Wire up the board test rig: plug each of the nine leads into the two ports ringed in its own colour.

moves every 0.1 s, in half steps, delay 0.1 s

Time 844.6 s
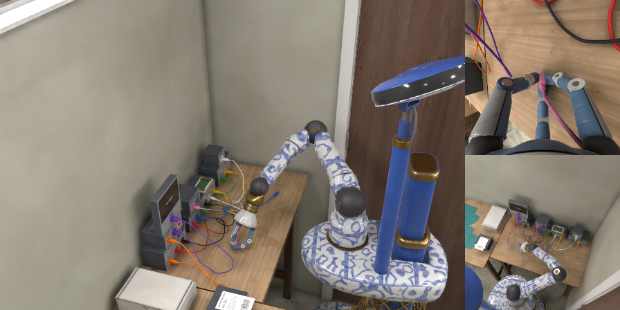C533 R491834605459581457555559559007t500487646i509506645m491506645e576749676

Rt500493500i508503501m492504501
Rt500488500i513506502m487507502
Rt500488500i513506501
Rt500493500i508505501m492504501
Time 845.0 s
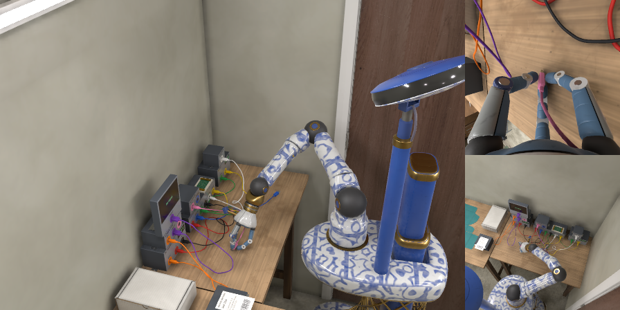C533 R491834605459581457555559559019t500481646i514508646m486509646e576749676

R500500500i505504501m494503501
Ri504503501m495503501
Ri504503501
Ri504504501m496503501
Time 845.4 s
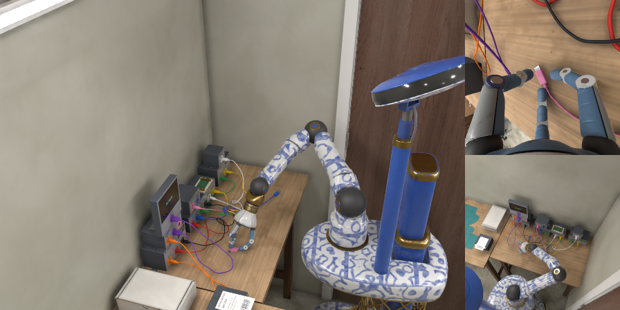C533 R491833605459581457555559559034t500474646i522512646m478512646e576749676

R498500501m496504501
Ri504504501
R499500503
R499500503
R499500503i502503502
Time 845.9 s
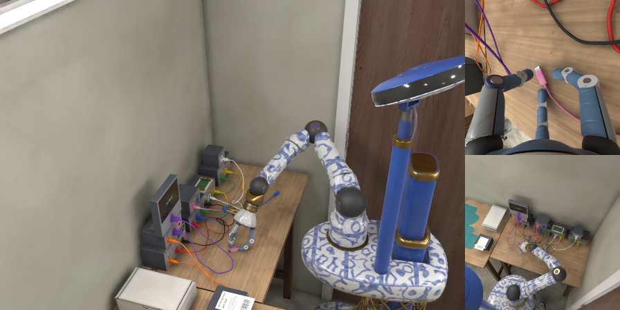C533 R491833605459581457555559559038t500474646i523513646m476513646e576749676

Ri502502502
R499500503m500502501
R499498503i502502501
R501494502m501501501
R502484506i501501500m502501500
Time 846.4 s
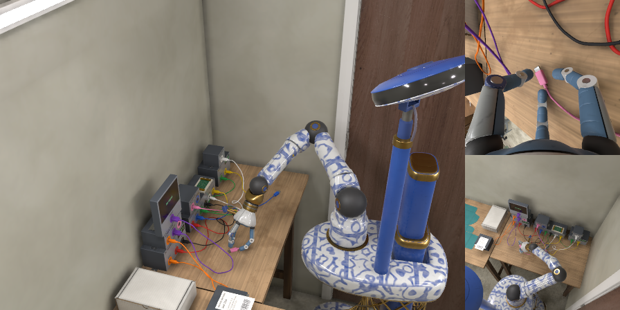C533 R491833606459581457555559559039t500474646i524514647m475514647e576749676

R505474509i499499500m502499500
R509466514i498498499m502498499
R510460518
R510466518
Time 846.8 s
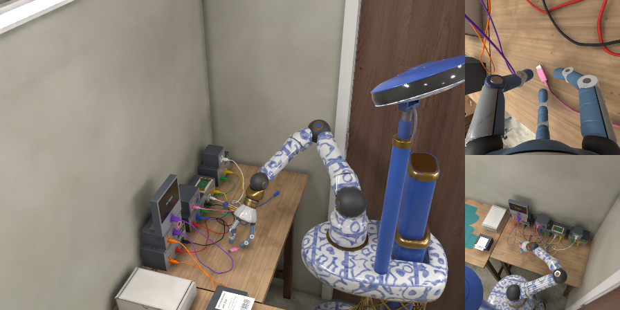C533 R492828608459581457555559559038t500474646i524514647m477514647e580748677

R507476515
R504488507
hold
hold
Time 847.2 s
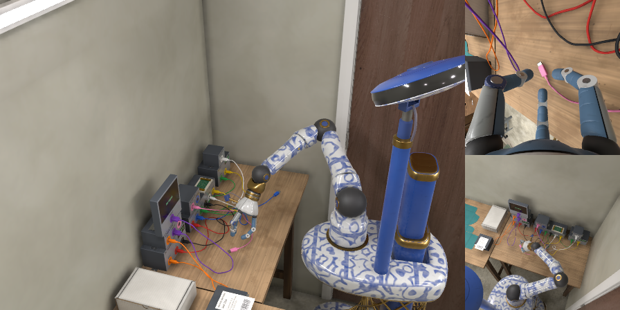C533 R493823611459581457555559559037t500474646i523513647m478513647e585748678

hold
R506486505498506501500t500505500i496498500m504497500
R514466512495512504500
R525442526494524506500i496498500e569454486
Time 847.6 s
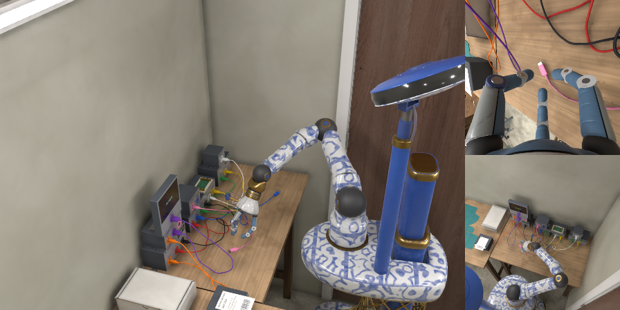C533 R494821611458580457557560557033t500476646i522513647m479512647e586747678

R529426537494536506500t500502499i496497498m504498498e590434472
R531414551495548504500t500501500i499499500m501500500
R530408562497556503500t500500501
R526410569498562501500t500499501
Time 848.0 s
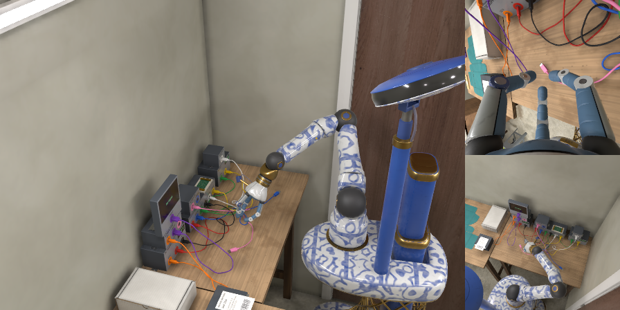C533 R499805620444577469567564537025t500479646i518510646m482510646e603735672

R525420572498564501500
R520432571498564501500
R520442571500564500500
R518454570500564500500
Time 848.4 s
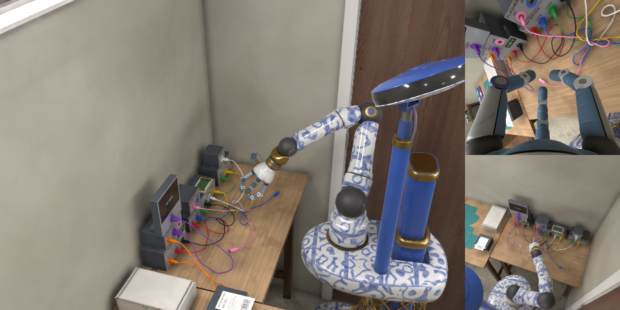C533 R505789636435576496576565502027t500478647i519511647m482511647e621718653

R518464570501564502500
R517474568501564504500
R519486565504564505500
R518498564504564505500
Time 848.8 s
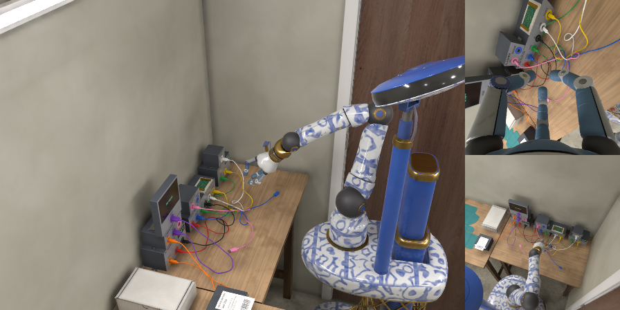C533 R509781651439575525568566469027t500478647i519511647m482511647e623706631

R520508557504564505500
R521520554506562505500e434476437
R523528552506564505500
R523536547506564505500
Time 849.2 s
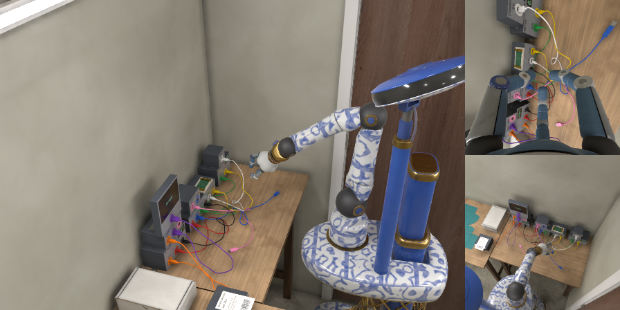C533 R514784664454572552546569445027t500478647i519511647m482511647e612698612

R524542543507564502500
R527552538507564502500
R528558535507564502500
R531564530506564500500
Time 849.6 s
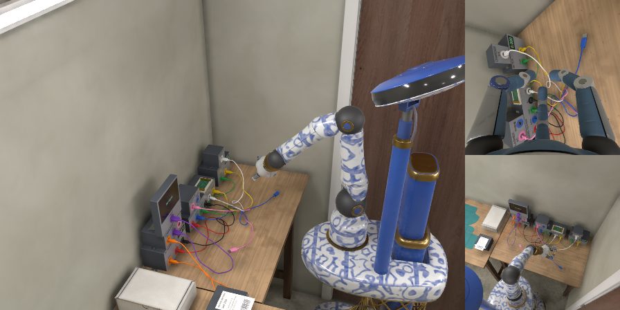C533 R520794673481569570516573433027t500478647i519511647m482511647e592697605

R532568528506564498500
R533576525504566499500
R533578523502562499500
R531574519499556498500
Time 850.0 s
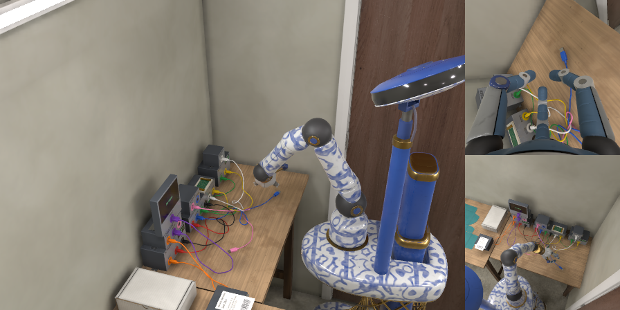C533 R528808679515566573485575436027t500478647i519511647m482511647e564704599

R530566514497548499500
R525556511498538501500
R519546509498528501500
R513534507498516501500
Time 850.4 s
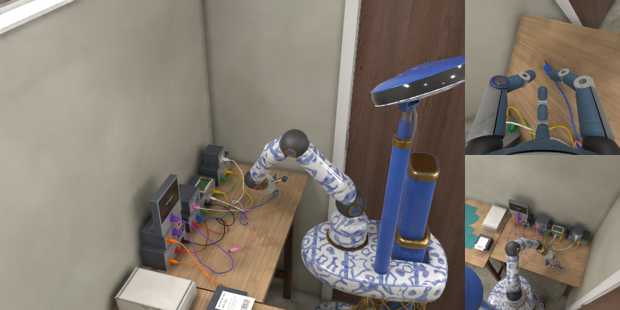C533 R535821681538566564466575443027t500478647i519511647m482511647e546716602

R508522504498508501500
R503510503
R500504500
R500500500500500500500
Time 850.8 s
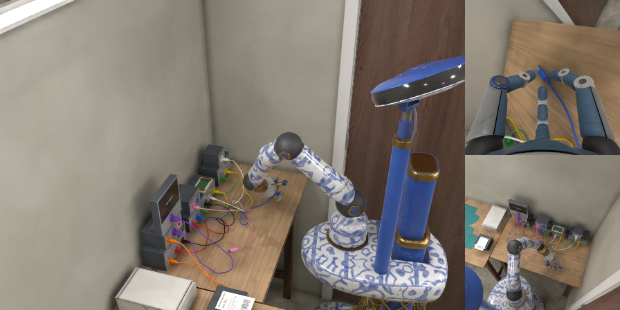C533 R536826682542567562462574445027t500478647i519511647m482511647e541720604

R500500500
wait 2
R500508515500506500500
R501516531500514500500
R502520539500518500500
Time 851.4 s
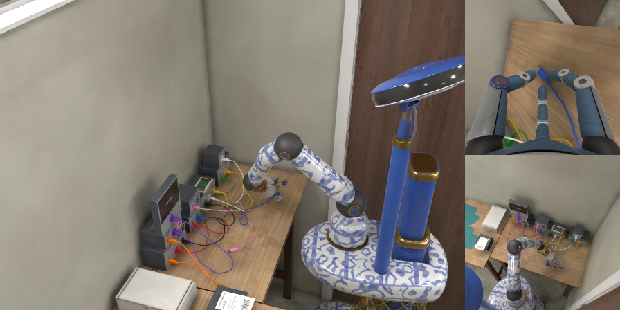C533 R536826683543567561461574445027t500478647i519511647m482511647e540721605

R503520535500516500500
R503520524
R504520513
R503516503500500500500
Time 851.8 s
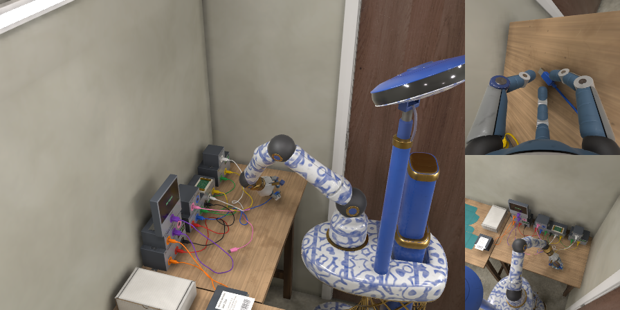C533 R537831690549567556456575450027t500478647i519511647m482511647e536726611

R502512499
hold
hold
R501504502i500502501
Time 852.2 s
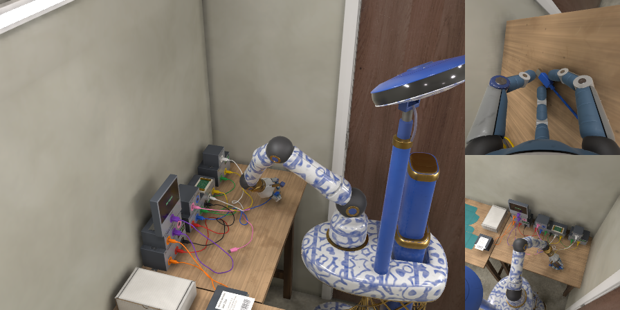C533 R537833690549567556456575450025t500478647i519508646m482508646e534728612

Ri500503501m500503501
Rt500504500i498502501m502501501
Rt500506500i495500501m504500501
R503506501
Rt500506499i495499500m505499500
R500506500t500506500i495499500m505500500
